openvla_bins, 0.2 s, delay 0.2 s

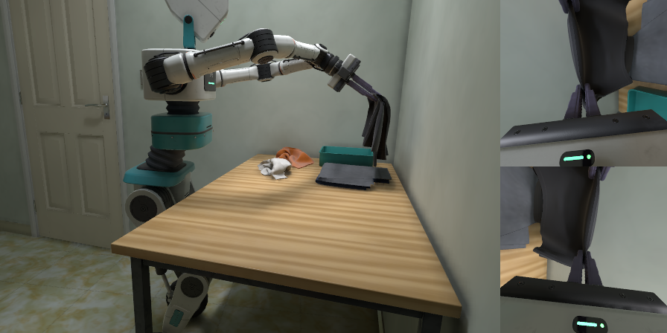R 448 -249 1181, 78 61 -10, 55 -76 -33, 7. L 496 -283 1339, 78 62 -10, -56 76 33, 8. Base. Camera 1120, 2 -98 -22

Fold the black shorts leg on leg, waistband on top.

141 132 129 126 130 120 10 142 132 128 126 132 120 10 128 128 128
